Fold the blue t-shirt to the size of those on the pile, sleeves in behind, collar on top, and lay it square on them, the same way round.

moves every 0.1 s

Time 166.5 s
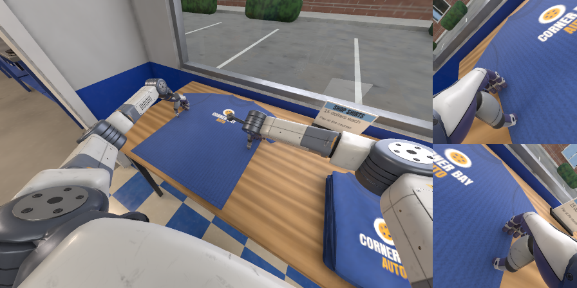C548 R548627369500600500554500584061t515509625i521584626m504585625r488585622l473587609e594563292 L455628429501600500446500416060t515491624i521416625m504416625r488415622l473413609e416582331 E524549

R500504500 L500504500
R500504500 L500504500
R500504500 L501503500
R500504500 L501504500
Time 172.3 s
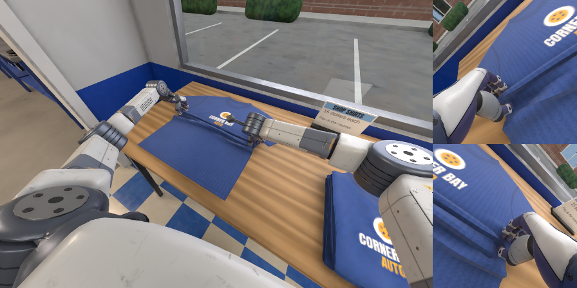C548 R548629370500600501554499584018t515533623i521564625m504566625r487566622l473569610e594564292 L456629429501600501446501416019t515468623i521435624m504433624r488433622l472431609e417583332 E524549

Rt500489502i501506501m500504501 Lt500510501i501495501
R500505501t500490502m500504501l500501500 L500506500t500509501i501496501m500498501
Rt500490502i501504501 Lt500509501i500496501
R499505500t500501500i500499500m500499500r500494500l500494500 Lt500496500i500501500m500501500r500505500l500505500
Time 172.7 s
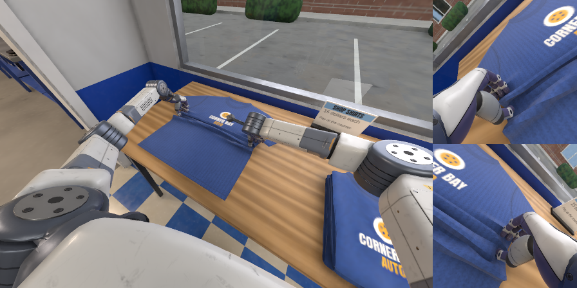C548 R548629370500600501554499584027t515527624i521569625m504569625r487569622l473571609e594564292 L456629429501600501446501416029t515476624i521432625m504432625r488431622l472430609e417583332 E524549

Rt501513497i499493498m500496499 Lt502478495i499510498m500505499
R499504500t502523493i499487497m500493498 Lt504464486i499518494m500509497
Rt503523492i499488497m500493498 Lt504465483i499520493m500510496r500503500l500502500
R500503500t503524488i500486495m500492497r500498500l500498500 Lt503479490i500514495m500508498r500504500l500503500
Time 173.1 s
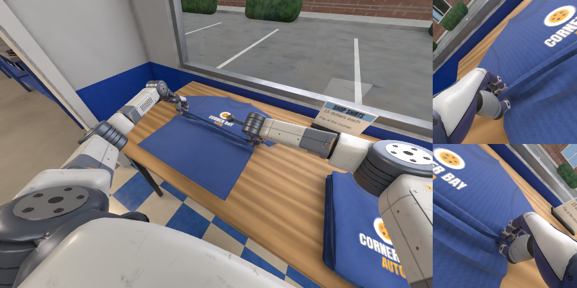C548 R548629370500600500554500584001t516545619i520560623m504562623r487563622l473565609e594564292 L456629429501600501446501416002t516456619i521440623m504438623r488437622l472435609e417583332 E524549

R500503500t502514494i500490497m500495499r500497500l500497500 Lt502485493i500511497m500505499
R500504500t501508497i500492498m500497500l500497500 Lt501489496i500510498m500504500r500503500l501503500
Rt500502500i499495499m500499501r500497500l500497500 Lt500494498i499507498m500503500r500503500l501503500
Rt499499501i500496499r500497500l500497500 L499506500t499498500i499505499m500502500l500503500
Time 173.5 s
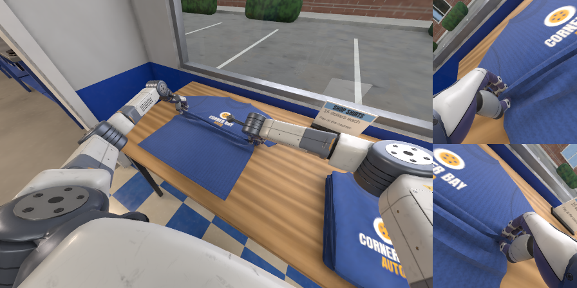C548 R548629370500600501554499584000t517545620i521560624m504560624r487560622l473561609e594564292 L456629429501600501446501416002t517456620i521440624m504439624r488441622l473439609e417583332 E524549

Rt499497502i500498500 Lt499501501i500503500m500501500r500502500
Rt499496502l500499500 L499506500t499501501i500503500
Rt499493503i500500501m500501501r500502500l500502500 Lt499505502i500501501m500500501r500498500l500498500
Ri500502501r500499500l500500501 Li500499501m500499501r500501500l501500500
Rt500503499i500498499m500499500l500499500 Lt500495499i500503499m500501500l500501500
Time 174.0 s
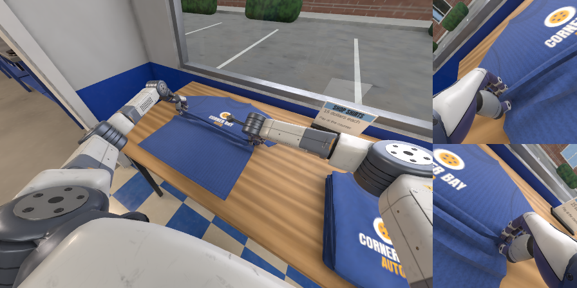C548 R548629370500600501554499584005t516540623i521559625m504560624r487559622l473561609e594564292 L456629429501600501446502416006t516461623i521441625m504440625r488442622l472439609e417583332 E524549

Rt502516494i500492497m500495499l500498500 L499506500t502483494i500509497m500504499l500502500
Rt503525488i499487495m500493497 Lt503474488i499514494m501507497
Rt504530483i499483493m500491496 Lt504468482i499519492m501510496r500501500l500501500
Rt505531481i499482492m501491496r500499500l500499500 Lt505467480i499520491m501510496l500501500
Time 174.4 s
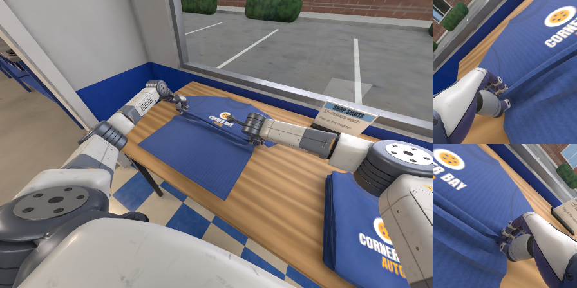C548 R548629370500600501554499584000t516545621i521558624m504558624r487557622l473559609e594564292 L456629429501600501446501416001t516457622i521441624m505441624r488443622l472441609e417583332 E524549

Rt505531480i499481492m501490496 L499506500i498521491m500510496l500501500
Rt505531480i499480491r500499500l500498500 Lt504466479m500511496r500502499l500502500
Rr500499500
Rt504530481i496481492m500490496r500499500 Li497522490m500511495
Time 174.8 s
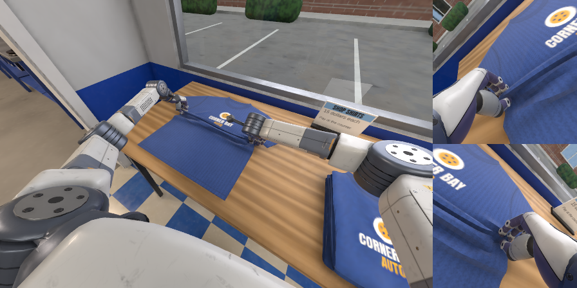C548 R548629370500600501554499584000t517549620i529554623m504557624r487555622l473557609e594564292 L456629429501600501446501416000t517456622i522441625m504442625r487445621l472443609e417583332 E524549

Ri491485494r500499500l500499500 Lt504466479m500511495r500502500
Rr500499500 Ll500501500
Ri495482492m501490496r500499500l500499500 Li501523490
R501505500t507528483i496481491r500499500
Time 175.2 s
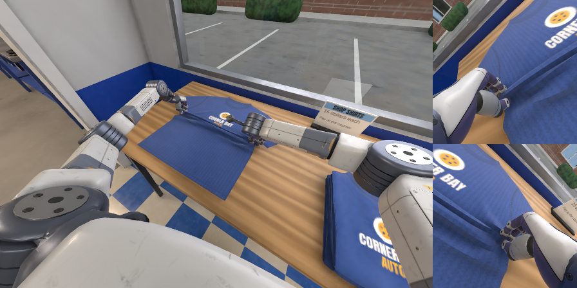C548 R548629370500600501554499584000t514550619i526555624m503557624r487554622l473556609e594564292 L456629429501600501446501416000t515456622i518441625m503442624r487446622l472444609e417583332 E524549

Rm501489495r500499500l500499500
Rt505528482i491484493r500499500
R500505501m501488495r500499500l500499500
Ri494481491
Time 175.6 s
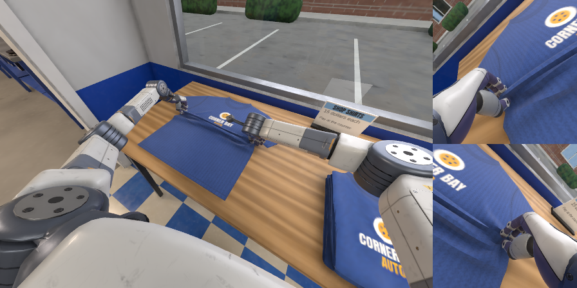C548 R548629370500600501554499584000t513551619i522556624m502557624r487553622l473555609e594564292 L456629429501600501446501416000t515456622i519441625m503442624r487446622l472445609e417583332 E524549

Ri498480490
hold
Rr500499500
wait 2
R501503500 L499503501
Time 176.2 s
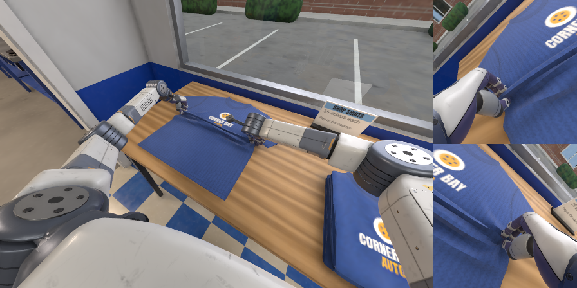C548 R548629370500600501554499584000t512551619i521556624m502557624r487552622l473554609e594564292 L456629429501600501446501416000t515456622i519441625m503442624r487446622l472445609e417583332 E524549

R501499501 L499499501
R501494501500500500500 L499495501t506466479
R501489501 L499489501
R501483500 L500482501501500500500i501524490m501511495
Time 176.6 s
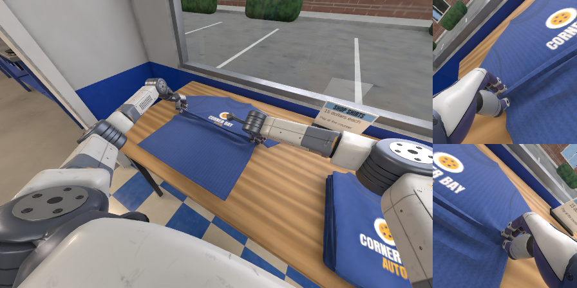C548 R548626369500600501554499584000t512551619i521556624m502558625r487552622l473554609e594562291 L456626429501600500446500416000t515456622i519440625m503442624r487446622l472445609e417582331 E524549

R501479500501500499500 L500478501
R501475501 L500476501501499499500t506465478
R501474501501500499500 L500474501501499499500i500524489m501511495r500501500
R501472501501500499500 L500472501l500501500
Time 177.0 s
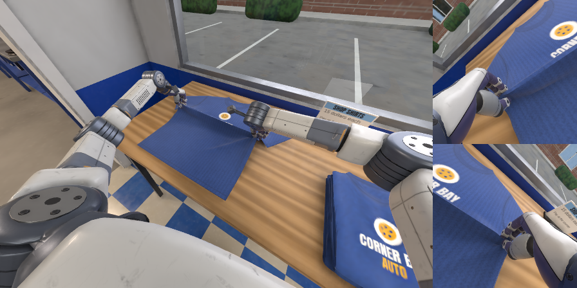C548 R548618370501600502554498584000t512551619i521556624m502558625r487552622l473554609e595558292 L456619429501600501446502416000t516456622i520441625m503442624r487446622l472445609e415580332 E524549

R501472501 L500471502501500499500
R501472501501500499500 L501472501
R502473501501500499500 L501472502501500499500
R502472501 L501472502501500500500
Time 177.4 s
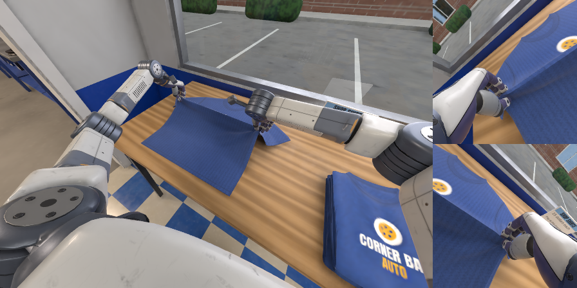C548 R549608370502600503554496584000t512551619i521556624m502558625r487552622l473554609e596552291 L456608430502600503446503416000t516456622i520441625m503442624r487447622l472446609e415576333 E524549

R501472501501500499500 L500472502502500500500
R501472501501500499500 L501472501
R501473501501500499500 L500473501501500499500
R501474501501500499500 L500474501501500499500
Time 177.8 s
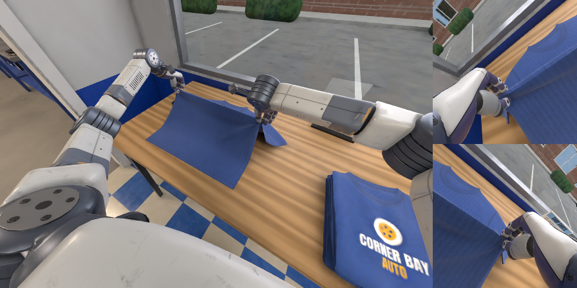C548 R549597371503600505554494584000t512551619i521556624m502558625r487552622l473554609e596546291 L456598430503600504446505416000t516456622i520441625m503442624r487447622l472446609e416573335 E524549

R501477500501500499500 L500477501
R501480500 L500480501501500500500
R501483500501500500500 L501483501
R501487501501500500500 L501488501
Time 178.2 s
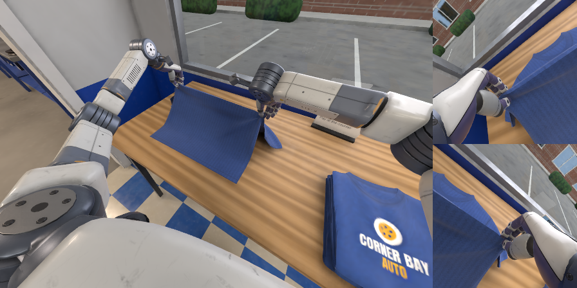C548 R550589371504600506554493584000t512551619i521556624m502558625r487552622l473554609e596542291 L457589431503600506446507416000t516456622i520441625m503442624r487447622l472446609e416570336 E524549

R501491501 L500491501
R500495500 L500495500
R500498500
hold
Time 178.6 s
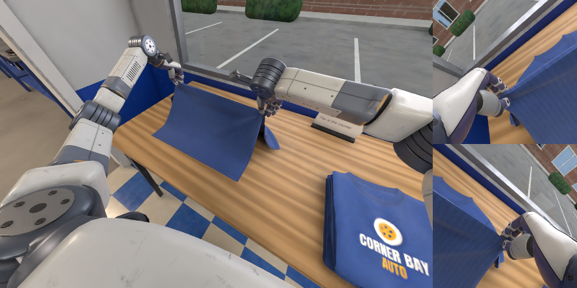C548 R550587371504600507554492584000t512551619i521556624m502558625r487552622l473554609e596541290 L457587431503600506446507416000t516456622i520441625m503442624r487447622l472446609e417569336 E524549

hold
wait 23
R501497501501500499500 L500498501501500499500
R501495502 L501495502
R502492503501500499500 L502492504502500499500
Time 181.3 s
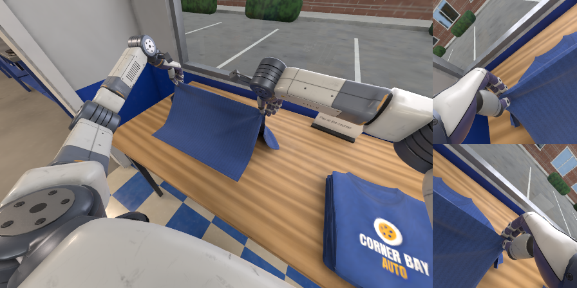C548 R550586371505600507554491584000t512551619i521556624m502558625r487552622l473554609e596540290 L457587431504600506446508416000t516456622i520441625m503442624r487447622l472446609e417569336 E524549

R503489503502500499500 L503489505502500499500
R505486505503500498500 L504487505503500498500
R505485506503500498500 L505484505503500498500m501512495
R506483507503500498500 L505482506504500498500
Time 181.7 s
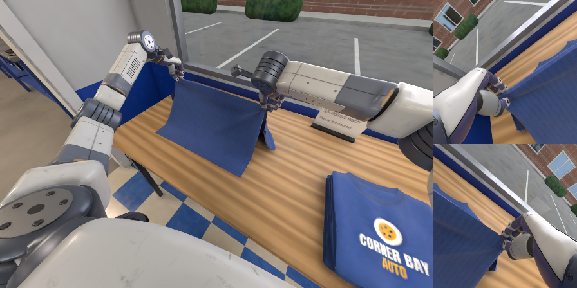C548 R551583373507599510554488583000t512551619i521556624m502558625r487552622l473554609e596538290 L458583433506599509446511416000t516456622i520441625m503442624r487447622l472446609e418567337 E524549

R507481507503500498500 L506480508504500498500
R509479508504500497500e501494498 L508479509504500497500i499525489r500501500
R510478509505500497500 L510477509505500497500
R511477510505500497500 L511477510505500497500e508489505
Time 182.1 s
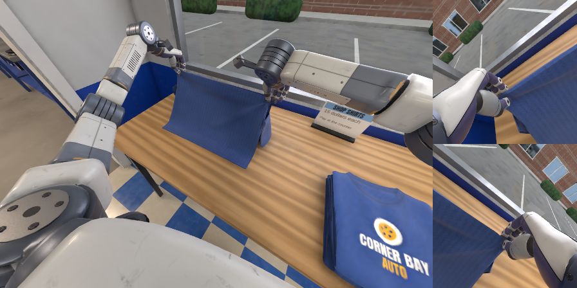C548 R555574376510598515553482583000t512551619i521556624m502558625r487552622l473554609e596535290 L461574436510598515447518417000t516456622i521441626m503443625r487447622l472446609e421565339 E524549

R512476510505500497500 L511477510505500497500t505464478
R511477509505500497500 L512477510505500497500
R512478509505500497500 L512478509505500496500
R513479510505500497500 L513479509506500496500
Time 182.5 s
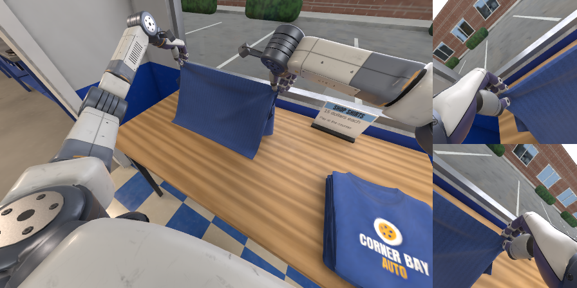C548 R559567380513597520552476582000t512551619i521556624m502558625r487552622l473554609e596532289 L465567440513597520448524418000t516456622i522441626m503443625r487447622l472446609e425561341 E524549

R514479510505500497500 L513480510506500497500
R514480510505500497500t509528482 L514480510505500497500
R515481509505500497500 L515480510504500497500
R517481509505500497500 L517481509504500497500
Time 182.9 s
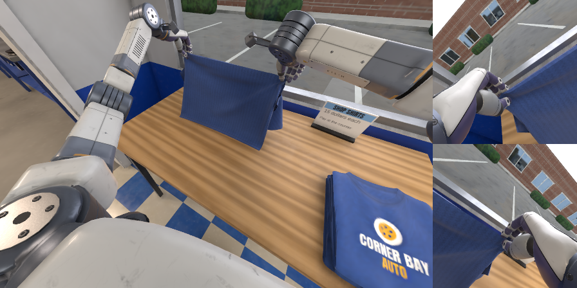C548 R564559384517595526551469580000t512551620i521556624m502558625r487552622l473554609e597529287 L471559444518595526449532420000t516456622i522440626m503443625r487447622l472446609e430558343 E524549

R518482508505500497500 L517481508505500498500
R519482508504500497500 L519482508505500498500
R520483507504500498500 L520483507504500498500
R522483507504500498500 L522483507504500497500
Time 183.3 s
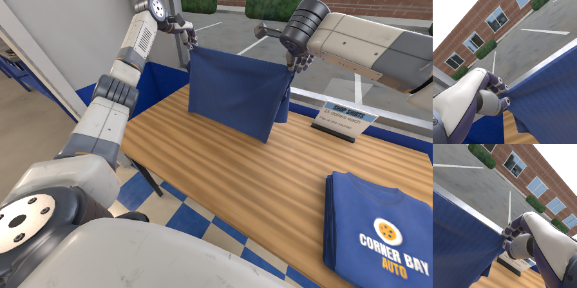C548 R572551388521593532550462578000t512551620i521556624m502558625r487552622l473554609e599527286 L478551448521592532450538423000t516455622i522440626m503443625r487447622l472446609e436554345 E524549

R522485506504500498500 L522484506504500497500
R521486505504500497500 L521486505504500498500
R520488505504500498500 L519487505503500498500
R518489504503500498500 L518489504503499498500
